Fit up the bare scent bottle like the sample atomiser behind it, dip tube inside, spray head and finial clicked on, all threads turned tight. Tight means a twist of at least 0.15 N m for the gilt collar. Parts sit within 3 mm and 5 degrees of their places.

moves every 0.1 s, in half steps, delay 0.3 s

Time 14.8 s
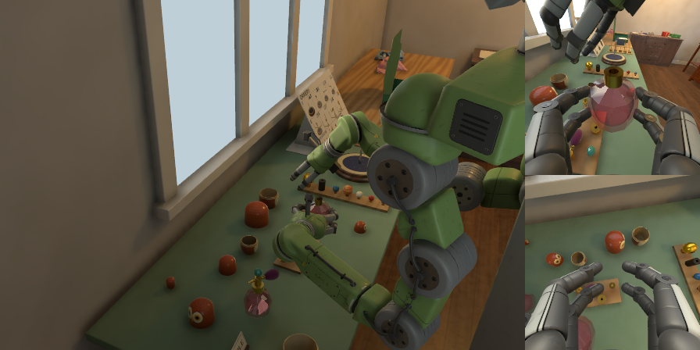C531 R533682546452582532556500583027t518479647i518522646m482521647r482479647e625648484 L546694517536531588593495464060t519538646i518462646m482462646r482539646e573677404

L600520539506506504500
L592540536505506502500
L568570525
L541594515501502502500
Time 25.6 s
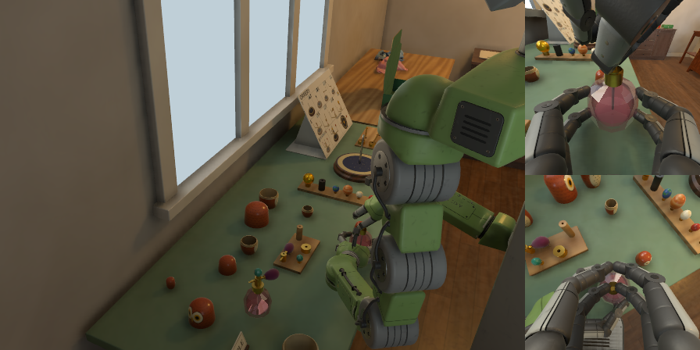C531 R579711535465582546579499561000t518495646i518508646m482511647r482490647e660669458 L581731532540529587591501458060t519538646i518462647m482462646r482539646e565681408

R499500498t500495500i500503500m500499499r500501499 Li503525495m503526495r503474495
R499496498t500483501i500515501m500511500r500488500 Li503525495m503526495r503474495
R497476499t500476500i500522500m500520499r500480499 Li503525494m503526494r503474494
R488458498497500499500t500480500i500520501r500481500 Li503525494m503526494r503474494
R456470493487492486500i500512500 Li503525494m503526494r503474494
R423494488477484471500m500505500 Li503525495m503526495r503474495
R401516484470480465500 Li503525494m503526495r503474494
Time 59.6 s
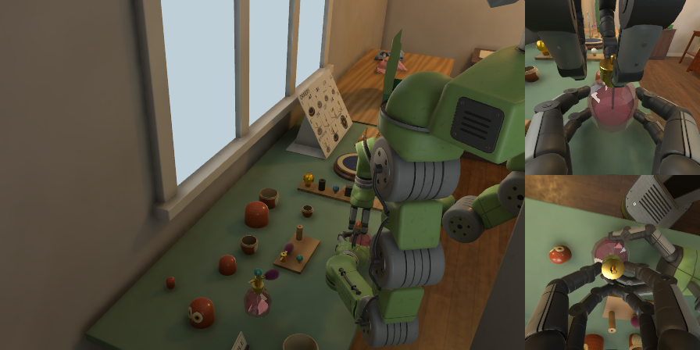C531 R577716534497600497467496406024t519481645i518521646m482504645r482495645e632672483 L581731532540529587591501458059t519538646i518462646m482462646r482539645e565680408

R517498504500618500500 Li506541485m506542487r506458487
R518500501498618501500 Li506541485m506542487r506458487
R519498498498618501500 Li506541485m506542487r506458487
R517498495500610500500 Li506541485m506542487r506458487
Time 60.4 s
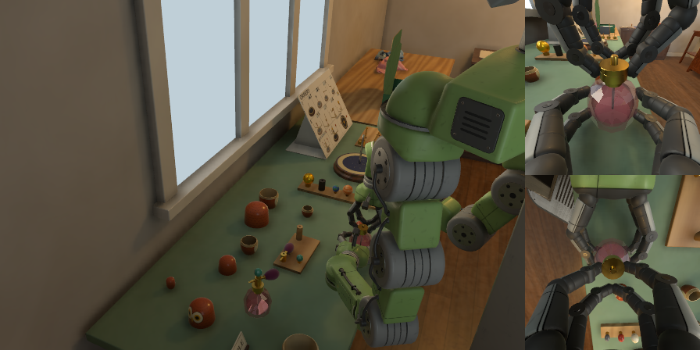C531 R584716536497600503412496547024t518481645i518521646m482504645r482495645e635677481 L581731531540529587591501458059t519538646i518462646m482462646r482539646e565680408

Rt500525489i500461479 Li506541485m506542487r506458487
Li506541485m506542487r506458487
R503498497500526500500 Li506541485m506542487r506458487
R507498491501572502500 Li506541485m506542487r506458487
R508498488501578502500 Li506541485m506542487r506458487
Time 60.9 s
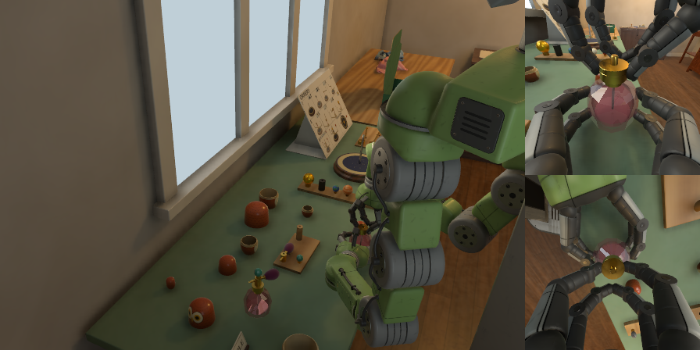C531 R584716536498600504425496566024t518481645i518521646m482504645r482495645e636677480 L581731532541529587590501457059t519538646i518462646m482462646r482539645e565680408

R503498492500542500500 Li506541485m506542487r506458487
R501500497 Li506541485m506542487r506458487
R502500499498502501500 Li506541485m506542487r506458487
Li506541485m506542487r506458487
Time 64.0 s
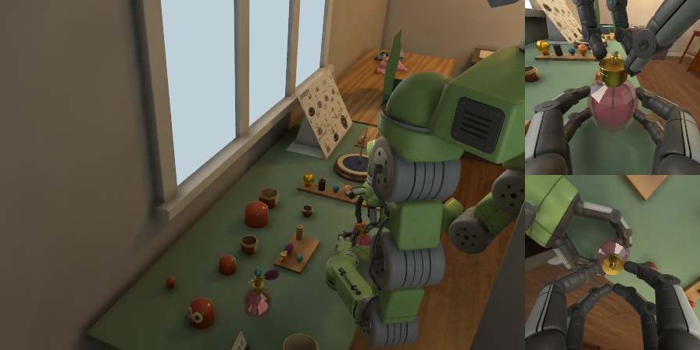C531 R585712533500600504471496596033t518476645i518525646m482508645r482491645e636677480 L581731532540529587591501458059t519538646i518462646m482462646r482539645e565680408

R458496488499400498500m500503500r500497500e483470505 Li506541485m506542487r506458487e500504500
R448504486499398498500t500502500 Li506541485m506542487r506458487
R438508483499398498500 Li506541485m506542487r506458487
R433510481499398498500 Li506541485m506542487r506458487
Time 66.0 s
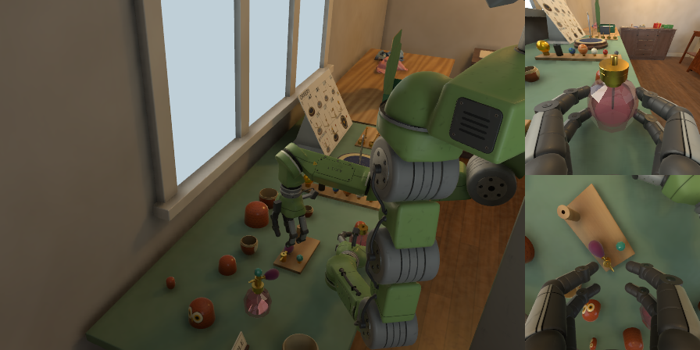C531 R522713516500600500557500418038t519473647i518527646m482527646r482473646e594649489 L580731532540529587591501458059t519538646i518462646m482462646r482539646e565681408

R500522500 Li506541485m506542487r506458487
Li506541485m506542487r506458487
R503498501 Li506541485m506542487r506458487
Li506541485m506542487r506458487
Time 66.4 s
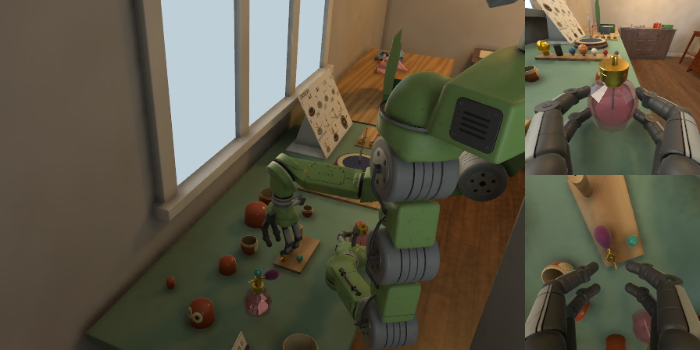C531 R517720514500600500569500428038t519473647i518527646m482527646r482473646e590648489 L580731532540529587591501458059t519538646i518462646m482462646r482539646e565681408

Li506541485m506542487r506458487
Li506541485m506542487r506458487
Li506541485m506542487r506458487
Li506541485m506542487r506458487
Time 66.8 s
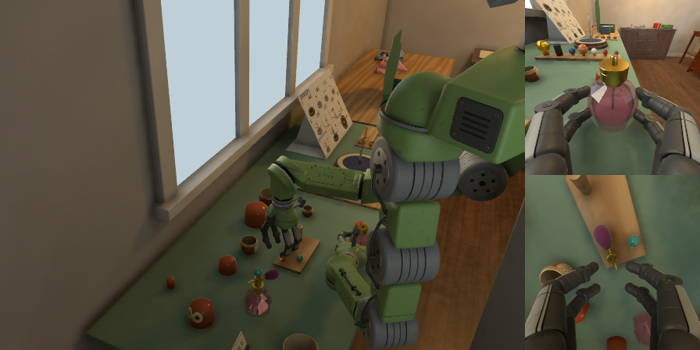C531 R517721515499600500569501427038t519473647i518527646m482527646r482473646e590649489 L580731531540529587591501458059t519538646i518462646m482462646r482539646e565681408

Li506541485m506542487r506458487
Li506541485m506542487r506458487
R502510499t500505500i500496500m500496500r500504500 Li506541485m506542487r506458487
R500532500 Li506541485m506542487r506458487
R500546500t500505500i500496500m500496500r500504500 Li506541485m506542487r506458487
R501546502500500500500t500505500i500496500m500496500r500504500 Li506541485m506542487r506458487
R502534499t500505500i500496500m500496500r500504500 Li506541485m506542487r506458487
R502514499t500505500i500496500m500496500r500504500 Li506541485m506542487r506458487
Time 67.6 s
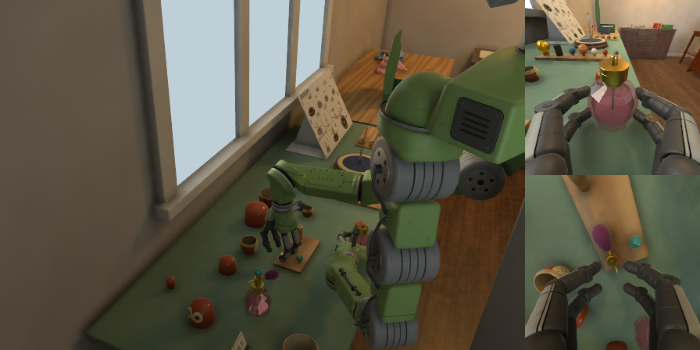C531 R517726515500600500569501427030t519478646i518524646m482524646r482476646e589649490 L580731531540529587591501458059t519538646i518462646m482462646r482539646e565681408

Rt500505500i500496500m500496500r500504500 Li506541485m506542487r506458487
Rt500505500i500496500m500496500r500504500 Li506541485m506542487r506458487
Rt500505500i500496500m500496500r500504500 Li506541485m506542487r506458487
Rt500499500i500496500m500496500r500504500 Li506541485m506542487r506458487
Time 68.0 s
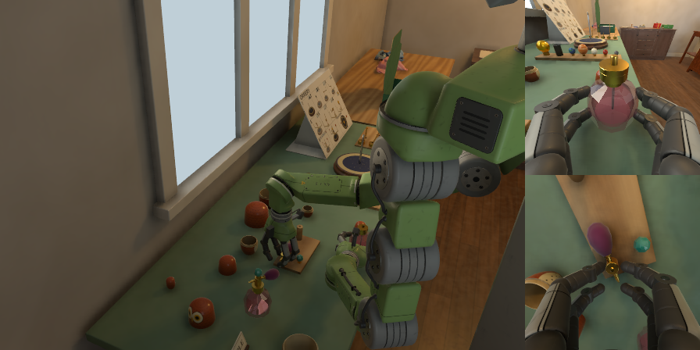C531 R517732515500600500569500427020t519484646i518519646m482519646r482481646e588650490 L580731531540529587591501458059t519538646i518462646m482462646r482539646e565681408

Ri500501500m500496500r500504500 Li506541485m506542487r506458487
Rm500496500r500504500 Li506541485m506542487r506458487
Rm500496500r500504500 Li506541485m506542487r506458487
Rt500501500m500495500r500504500 Li506541485m506542487r506458487
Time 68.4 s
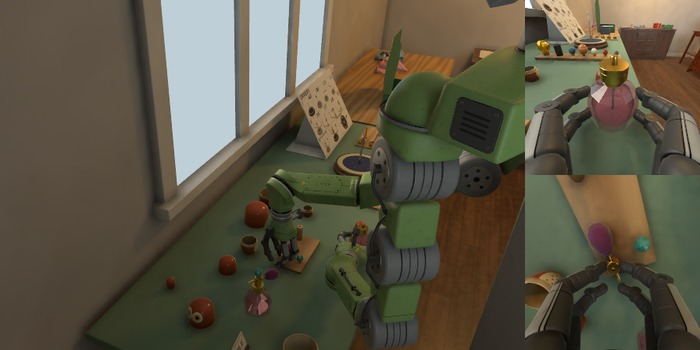C531 R517732515500600500569501427016t519485647i518517647m482514646r482485646e588650490 L580731531540529587591501458059t519538646i518462646m482462646r482539646e565681408

Rm500495500r500504500 Li506541485m506542487r506458487
Rm500495500r500504500 Li506541485m506542487r506458487
Rm500495500r500504500 Li506541485m506542487r506458487
Rr500504500 Li506541485m506542487r506458487
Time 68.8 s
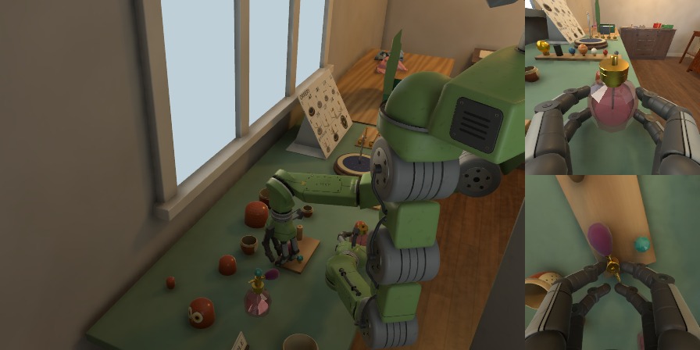C531 R517732515500600500569501427018t519485647i518518647m482509646r482490646e588650490 L580731531540529587591501458059t519538646i518462646m482462646r482539646e565681408

Rt500509497i500487496m500489495r500511495 Li506541485m506542487r506458487
Rt500503500i500498500m500498500r500503500 Li506541485m506542487r506458487
Rt500503499i500496499m500494498r500506498 Li506541485m506542487r506458487
Rt500512494i500484493m500482490r500518491 Li506541485m506542487r506458487
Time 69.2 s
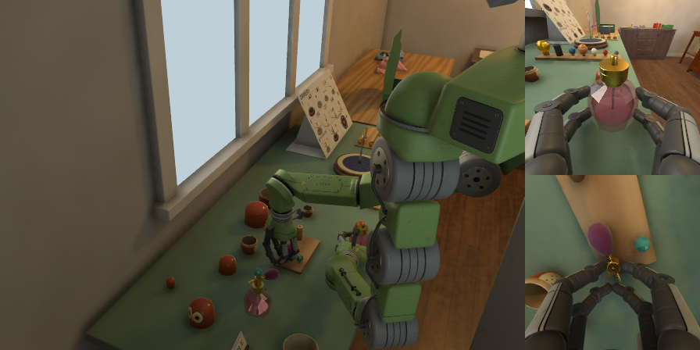C531 R517732515500600500569501427017t519485647i518518647m482506647r482493647e588650490 L580731531540529587591501458059t519538646i518462646m482462646r482539646e565681408

R503488501t500520490i500472486m500471482r500528483 Li506541485m506542487r506458487
R503470501t500521488i500469483m500468478r500531479 Li506541485m506542487r506458487
R512450503500504500500t500521489i500469484m500469479r500531480 Li506541485m506542487r506458487
R530434509500510500500 Li506541485m506542487r506458487
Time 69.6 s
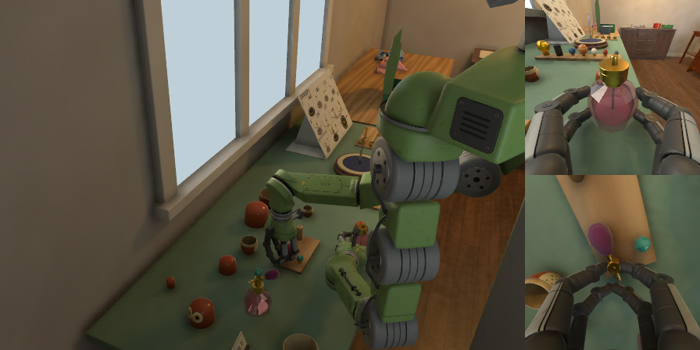C531 R517732515500600500569500427013t519488646i518516646m482505647r482494647e588650490 L580731531540529587591501458059t519538646i518462646m482462646r482539646e565681408

R553436516500522500500 Li506541485m506542487r506458487
R575448522499538498500 Li506541485m506542487r506458487
R589460529499546498500 Li506541485m506542487r506458487
R593466529499546498500 Li506541485m506542487r506458487
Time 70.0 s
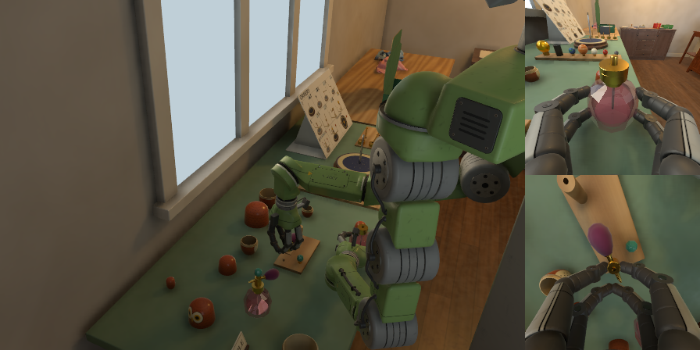C531 R521720516499600501564501424011t519489646i518516646m482504646r482495646e592651489 L580731531540529587591500458059t519538646i518462646m482462646r482539646e565681408

R593468529499546498500 Li506541485m507542487r506458487
R593466529499546498500 Li506541485m507542487r506458487
R593466529499546498500 Li506541485m507542487r506458487
R593466529499546498500 Li506541485m507542487r506458487
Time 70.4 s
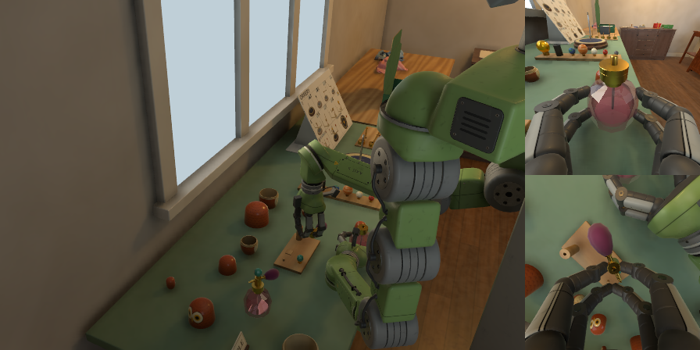C531 R540712522499600500536501407011t519489646i518516646m482504646r482495646e607655488 L580731532540529587591501458059t519538646i518462646m482462646r482539646e565681408

R592468530499546498500 Li506541485m507542487r506458487
R589470529498544496500 Li506541485m507542487r506458487
R576476524500538496500 Li506541485m507542487r506458487
R555488516501532497500 Li506541485m507542487r506458487
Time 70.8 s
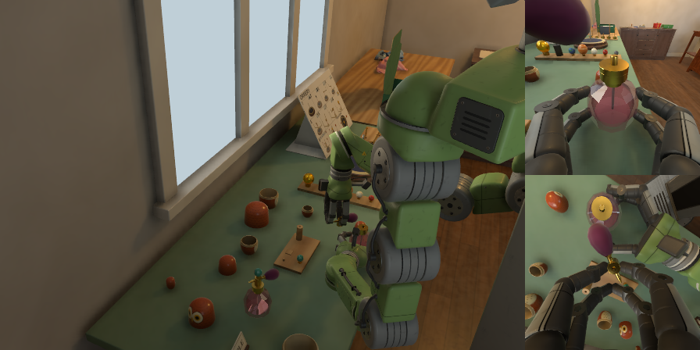C531 R560704528498600500503500400011t519489646i518516646m482504646r482495646e622657486 L581731532540529587591501458059t519538646i518462646m482462646r482539646e565681408

R537504510499522498500 Li506541485m507542487r506458487
R526520509499510498500 Li506541485m507542487r506458487
R513528505 Li506541485m507542487r506458487
R507530501 Li506541485m507542487r506458487
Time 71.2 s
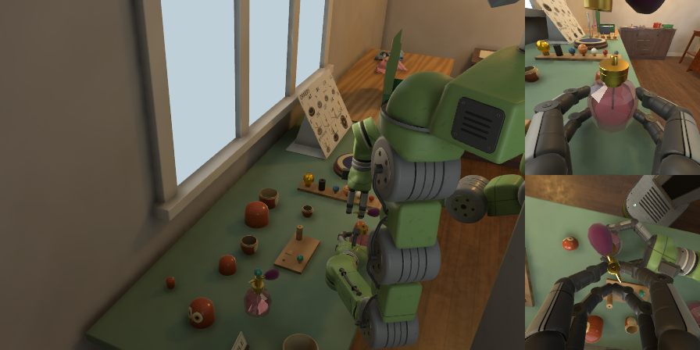C531 R574700532499600500476500403011t519489646i518516646m482504646r482495646e630657483 L581731532540529587591501458059t519538646i518462646m482462646r482539646e565681408

R502522499 Li506541485m507542487r506458487
R500510500 Li506541485m507542487r506458487
Li506541485m507542487r506458487
Li506541485m507542487r506458487
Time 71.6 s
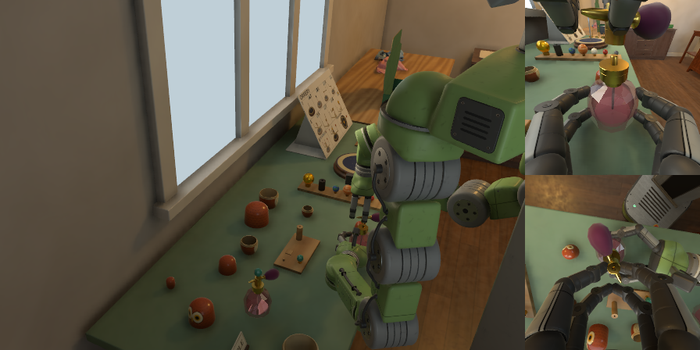C531 R577706533500600500474500403011t519489646i518516646m482504646r482495646e632660483 L581731532540529587591501458059t519538646i518462646m482462646r482539645e565681408

Li506541485m507542487r506458487
Li506541485m507542487r506458487
Li506541485m507542487r506458487
Lt499472491i506541484m507542487r506458487
Li506541484m507542487r507458487
R500502500502504495500 Li506541485m507542487r507458487
R500504500506510484500 Li506541485m507542487r507458487
R499508503507510482500 Li506541485m507542487r507458487
R499510503504506489500 Li506541485m507542487r507458487
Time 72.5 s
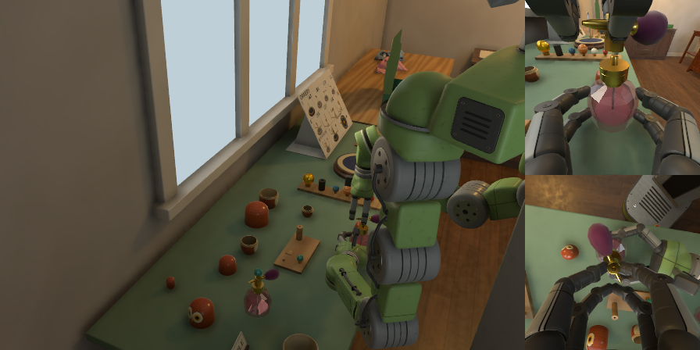C531 R577707534500600500474500404011t519489646i518516646m482504646r482495646e632660483 L581731532540529587591501458059t519538646i518462646m482462646r482539645e565681408

R500514500500504496500 Li506541485m507542487r507458487
R502514499 Li506541485m507542487r507458487
R502512499e502500499 Li506541485m507542487r507458487
Re504498498 Li506541485m507542487r507458487
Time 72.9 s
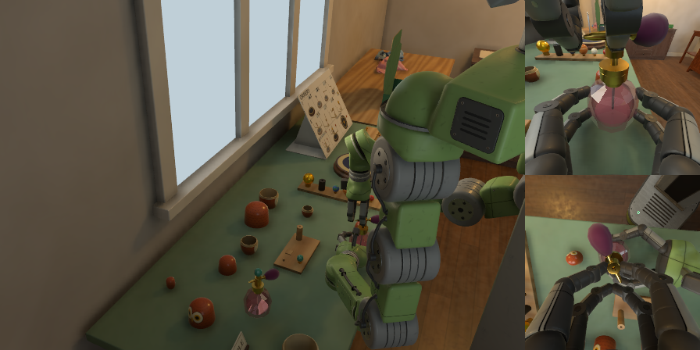C531 R577709534510599503468506405011t519489646i518516646m482504646r482495646e629660484 L580731532540529587591501458059t519538646i518462646m482462646r482539645e565681408

R502502499 Li506541485m507542487r507458487
Lt499472492i507541485m507542487r507458487
Li507541485m507542487r507458487
Li507541485m507542487r507458487
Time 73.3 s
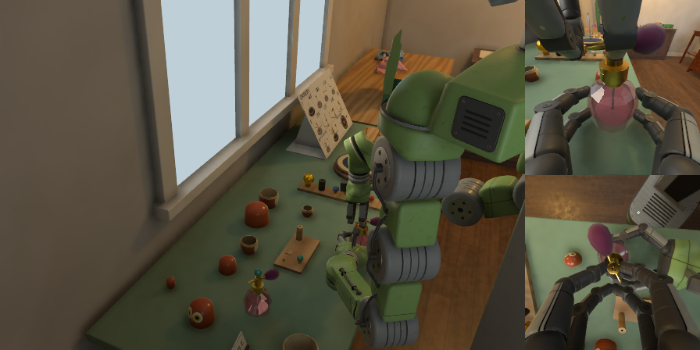C531 R577711534510599503468506406011t519489646i518516646m482504646r482495646e629660484 L581731532540529587591501458059t519538646i518462646m482462646r482539645e565681408

Li507541485m507542487r507458487
Rt500510496i500483494m500483492r500517492 Li507541485m507542487r507458487
Rt500501500i500499500m500499500r500501500 Li507541485m507542487r507458487
R502500499t500499500i500501500m500501500r500499500 Li507541485m507542487r507458487
Rt500499499i500501500m500501499r500499499 Li507541485m507542487r507458487
R501494497500500504500t500498499i500501499m500501499r500499499 Li507541485m507542487r507458487
R501482497498500510500t500498500i500502500m500502500r500498500 Li507541485m507542487r507458487
R504474498497500512500t500493500i500507500m500510500r500490500 Li507541485m507542487r507458487
R504474498496500515500t500494501i500506501m500512500r500489500 Li507541485m507542487r507458487
R501480497t500497501i500503501 Li507541485m507542487r507458487
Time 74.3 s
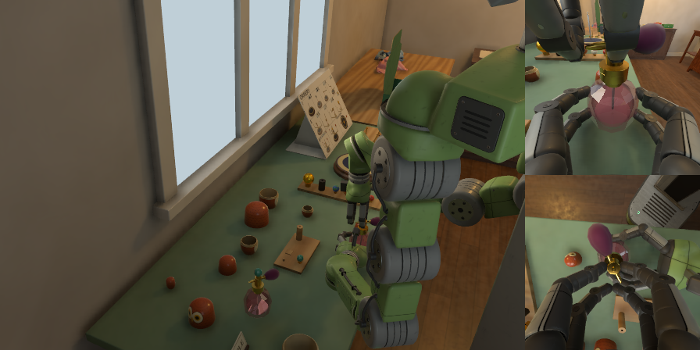C531 R577710534509600503468506406017t519486646i518518646m482507646r482492646e629660484 L581731532540529587591501458059t519538646i518462646m482462646r482539645e565681408

R501490497500500504500i500499500 Li507541485m507542487r507458487
Rt500501500i500497500 Li507541485m507542487r507458487
Ri500496500 Li507541485m507542487r507458487
Li507541485m507542487r507458487
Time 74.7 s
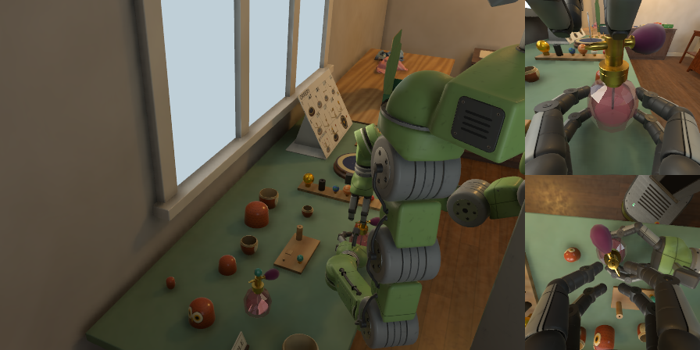C531 R577705534500600500467501405028t519480646i518524647m482517646r482482646e632659483 L581731532540529587591501458059t518538646i518462646m482462646r482539645e565681408

Rt500505500i500496500m500495500r500505500 Li507541485m507542487r507458487
Ri500495500 Li507541485m507542487r507458487
Rt500505500i500495500m500495500 Li507541485m507542487r507458487
Rt500505500i500495500m500495500r500505500 Li507541485m507542487r507458487
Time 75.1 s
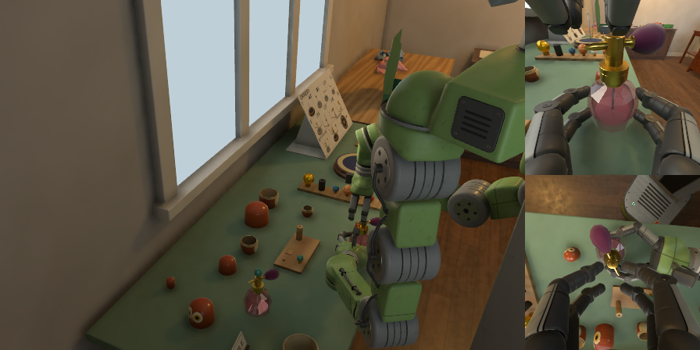C531 R577705534500600501467501405024t519481647i518520647m482519647r482481646e632659482 L581731532540529587591501458059t518538646i518462646m482462646r482539645e565681408

Rt500505500i500495500m500495500r500505500 Li507541485m507542487r507458487
Rt500505500i500495500m500495500r500505500 Li507541485m507542487r507458487
Rt500505500i500495500m500495500r500505500 Li507541485m507542487r507458487
Rt500505500i500495500m500495500r500505500 Li507541485m507542487r507458487
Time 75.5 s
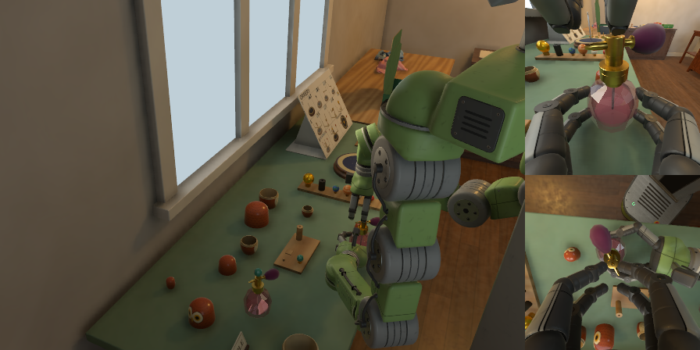C531 R577705534500600501467501405012t519487647i518515647m482513647r482486646e632659482 L581731532540529587591501458059t518538646i518462646m482462646r482539645e565681408

R500506500t500504500i500495500m500495500r500505500 Li507541485m507542487r507458487
R500516500t500501500i500497500m500499500r500502500 Li507541485m507542487r507458487
R502522499t500506497i500491496m500491496r500509496 Li507541485m507542487r507458487
R503530497497500499500 Li507541484m507542487r507458487
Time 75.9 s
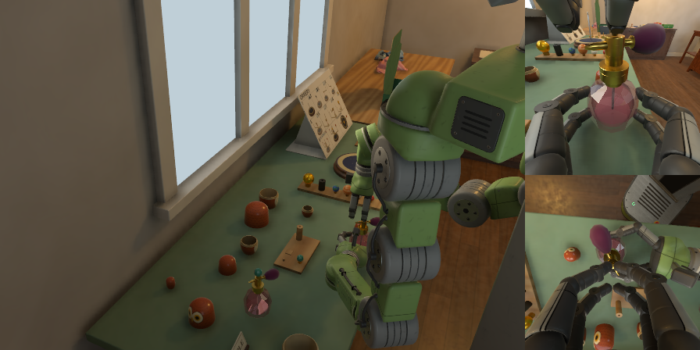C531 R577705534500600501467501405000t519493647i518509647m482508647r482492647e632659482 L581731532540529587591501458059t518538646i518462646m482462646r482539645e565681408

R502532495 Li507541484m507541487r507458487
R502532495 Li507541484m507541487r507458487
R502524495 Li507541484m507541487r507458487
R504512494 Li507541484m507541487r507458487
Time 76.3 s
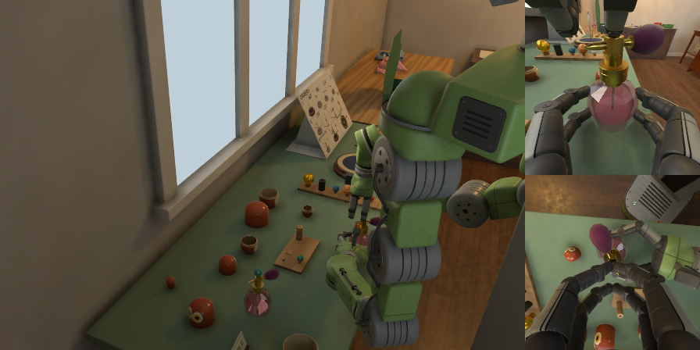C531 R576706534500600501467501406000t519495646i518507646m482506647r482494646e632660483 L581731532540530587591501458059t518538646i518462646m482462646r482538645e565681408

R504500494 Li507541484m507541487r507458487
R502490495 Li507541485m507542487r507458487
R501488497 Li507541485m507542487r507459487
R502492499i500493497m500491496r500508496 Li507541485m507542487r507459487
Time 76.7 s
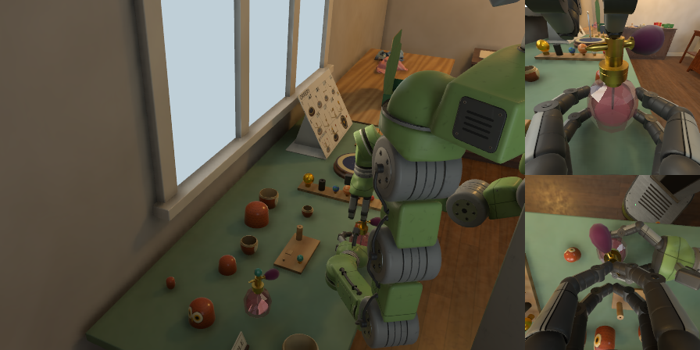C531 R577706534501600501467501405000t519495646i518507646m482506647r482494646e631660483 L581731532540530587591501458059t518538646i518462646m482462646r482538645e565681408

Rt500506497i500491496m500490495r500510495 Li507541485m507542487r507458487
Rt500507497i500490496m500488495r500511495 Li507541485m507542487r507458487
Rt500508496i500488495m500487494r500512494 Li507541485m507542487r507458487
R495498498501490502500t500506497i500491495m500490495r500509495 Li507541485m507542487r507458487
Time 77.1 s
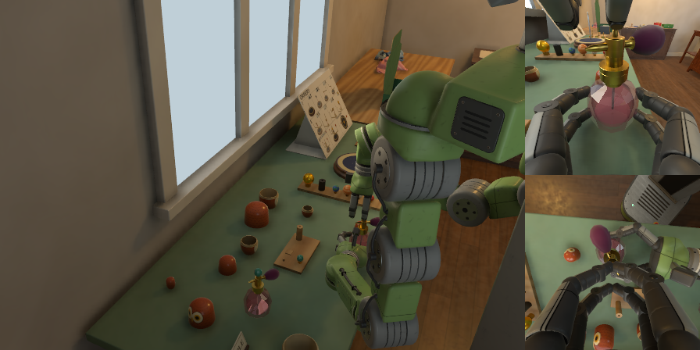C531 R577705534500600500467500405000t519496646i518506646m482506647r482494646e632659483 L581731531540529587591501458059t518538646i518462646m482462646r482539645e565681408

R486498493504472505500t500495499i500502498m500502498r500498498 Li507541485m507542487r507458487
R473496488508448508500t500484500i500514500m500515500r500485500 Li507541485m507542487r507458487
R460496483512422512500t500481501i500519501m500520501r500481501 Li507541485m507542487r507458487
R450496480516406513500 Li507541485m507542487r507458487
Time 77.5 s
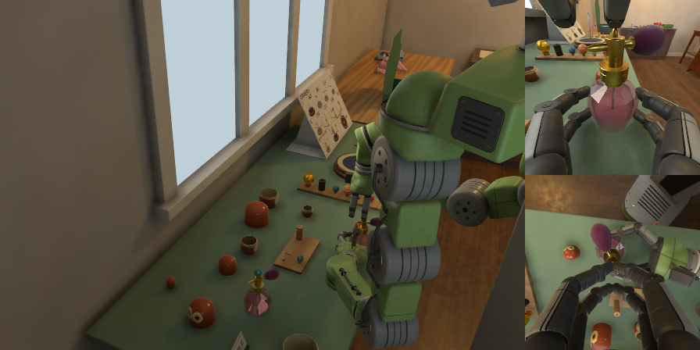C531 R576704533499600500473500404000t519495646i518507646m482505646r482494646e632659483 L581731531540529587591501458059t518538646i518462646m482462646r482539645e565681408

R447498477520400511500 Li507541485m507542487r507458487
R444498476524396509500t500498500m500503500 Li507541485m507542487r507458487
R445498478527398508500e505500487 Li507541485m507542487r507458487
R445498478531398506500e507500486 Li507541485m507542487r507458487
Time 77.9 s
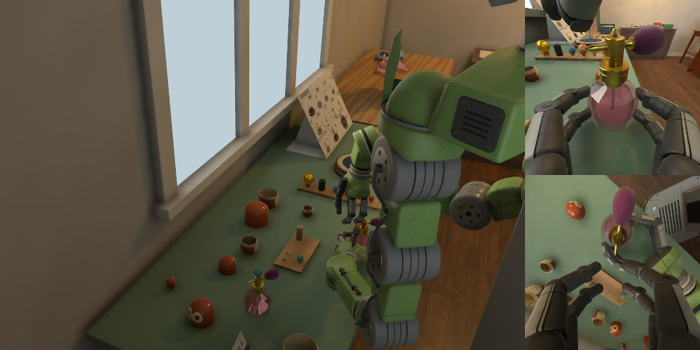C531 R566704530489599507532510406032t519476647i518524646m482524647r482476647e632660481 L581731531540529587591501458059t518538646i518462646m482462646r482538645e565681408

R445498478535398505500e506502489 Li507541485m507542487r507458487
R447498477538400503500e504504489 Li507541485m507542487r507458487
R447498477540402502500e504504489 Li507541485m507542487r507458487
R452500479543404499500 Li507541485m507542487r507458487
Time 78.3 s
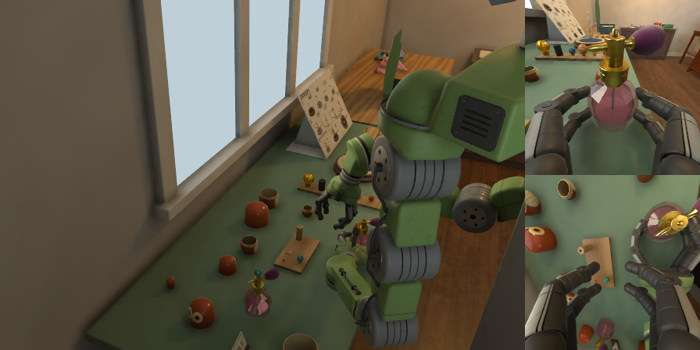C531 R553703526476596515587528459035t519475647i518526646m482525647r482474647e633660478 L581731531540529587591501458059t518538646i518462646m482462646r482539645e565680408

R458502483549404496500 Li507541485m507542487r507458487
R465506485552406495500 Li507541485m507542487r507458487
R468512488556406493500 Li507541485m507542487r507458487
R466530486546426495500 Li507541485m507542487r507458487
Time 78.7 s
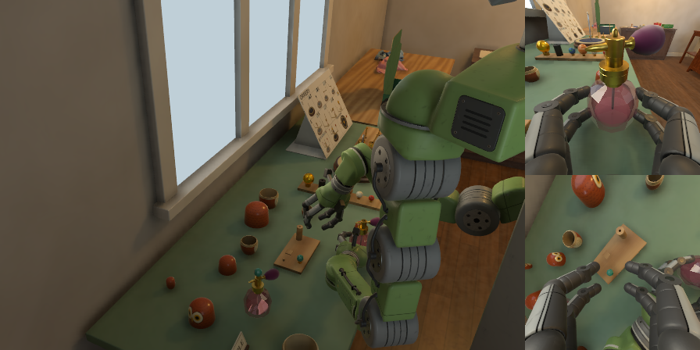C531 R541703521464591522589527538035t519475647i518526646m482525647r482474647e633661476 L580731531540529587591501458059t518538646i518462646m482462646r482539645e565680408

R461560484523464499500 Li507541485m507542487r507458487
R466572486 Li507541485m507542487r507458487
R482562495 Li507541485m507542487r507458487
R497540497 Li507541485m507542487r507458487
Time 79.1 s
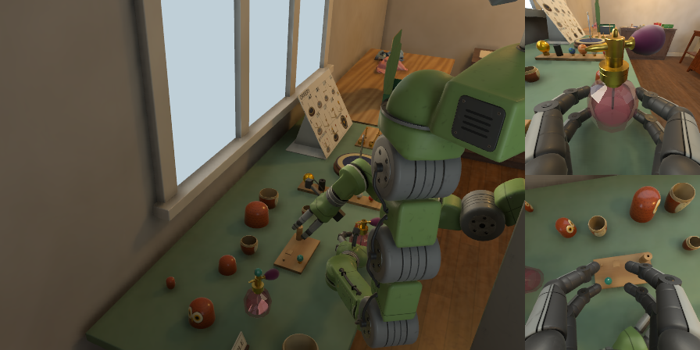C531 R533708519453584528551501586035t519475647i518526646m482525647r482474647e635663474 L581731531540529587591501458059t518538646i518462646m482462646r482538645e565680408

R502516499 Li507541485m507542487r507459487
Li507541485m507542487r507458487
R503500501500500500500 Li507541485m507542487r507458487
Li507541485m507542487r507458487
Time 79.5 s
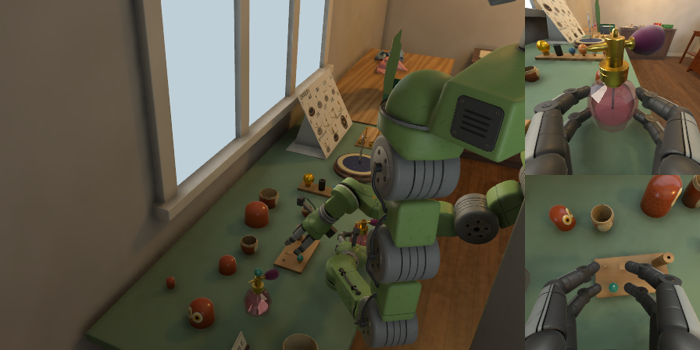C531 R529719517452583528550500586035t519475647i518526646m482525647r482474647e632666475 L580731531540529587591501458059t518538646i518462646m482462646r482539645e565680408

Li507541485m507542487r507458487
Li507541485m507542487r507458487
Li507541485m507542487r507458487
Li507541485m507542487r507458487
Lt499485497i503522495m503522496r503478496
Lt500501500i500501500m500501500r500499500
Li500499500m500499500r500501500
Lt500501500i500499500m500499500r500501500
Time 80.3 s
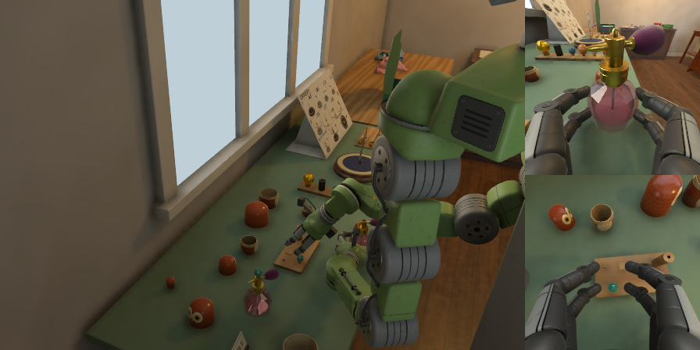C531 R530719517452583528550500586035t519475647i518526646m482525647r482474647e632666475 L581731531540529587591501458059t518538646i518462646m482462646r482539645e565680408

Lt500501500i500499500m500499500r500501500
Lt500502500i500499500m500498500r500502500
Li500499500
Lr500501500
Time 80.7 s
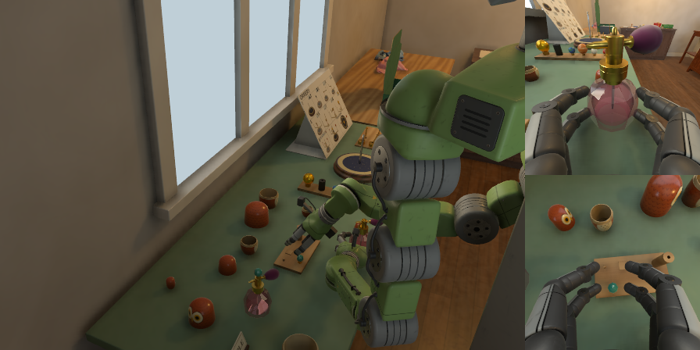C531 R530719518452583528550500586035t519475647i518526646m482525647r482474647e632666475 L581732532540529587591501458066t519541646i518459647m482460646r482541646e565680408

hold
L502500499
hold
Lt500495501m500505500r500495501
hold
Lt500500501m500505500r500495501
Lt500495500i500507500m500507500r500493500
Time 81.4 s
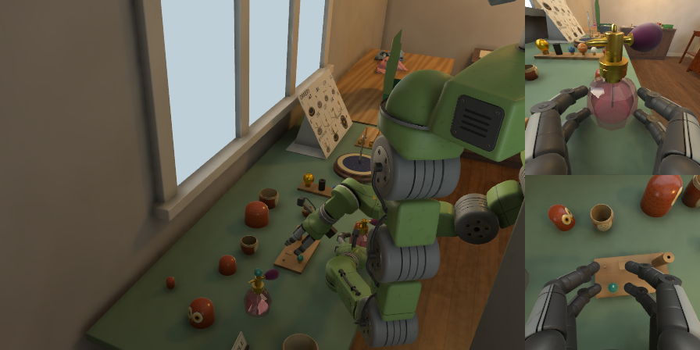C531 R530719518452583528550500586035t519475647i518526646m482525647r482474647e632666475 L581732531540529587591500458069t519543646i518457647m482458646r482542645e565680408

Lt500483497i500525496m500524496r500477496
Lt500472493i500539490m500538489r500463489
Lt500469491i500543486m500543485r500458485
hold
hold
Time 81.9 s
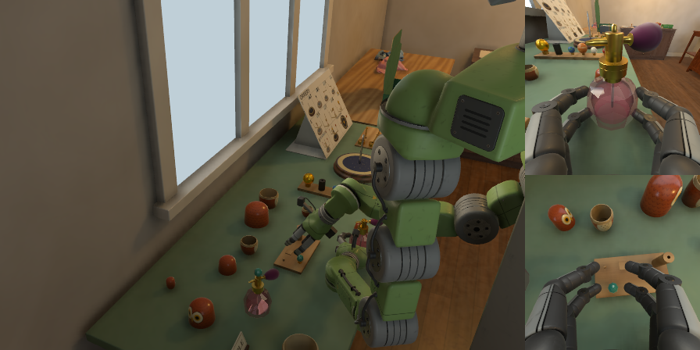C531 R530719518452583528550500586035t519475647i518526646m482525647r482474647e632666475 L581732531540529587591500458064t519539647i518459647m482461647r482538647e565680408

R501518497t500503500i500498500m500497500r500503500
R503536497t500505500i500496500m500495500r500505500
R504544498t500505500i500496500m500495500r500505500
R504538498t500505500i500496500m500495500r500505500
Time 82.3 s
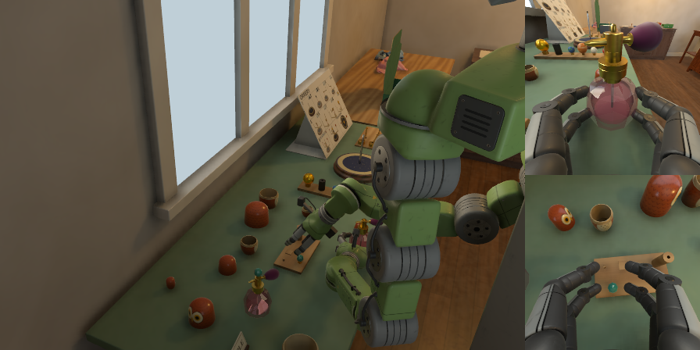C531 R530720518452583528550500586035t519475647i518526646m482525647r482474647e632666475 L581732531540529587591501458062t519538646i518460647m482462646r482537646e565680408

R504522498t500505500i500496500m500495500r500505500
Rt500505500i500496500m500495500r500505500
Rt500505500i500496500m500495500r500505500
Rt500505500i500496500m500498500r500502500
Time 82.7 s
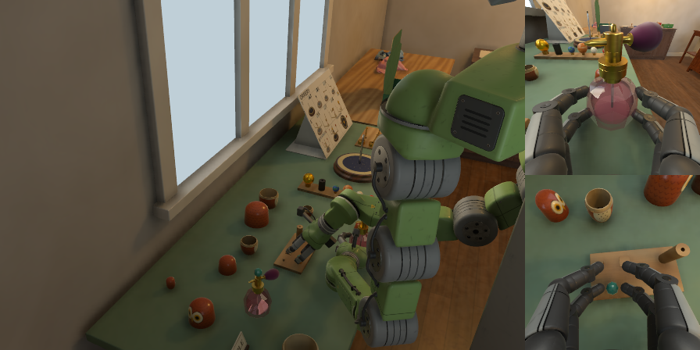C531 R530729518453584528550500586024t519482647i518521646m482519647r482480647e632667475 L581732531540529587591501458062t519538646i518460647m482462646r482537646e565680408

Rt500505500i500496500m500500499r500500499
Rt500505500i500496500r500500499
Rt500505500i500496500
Rt500505500i500496500
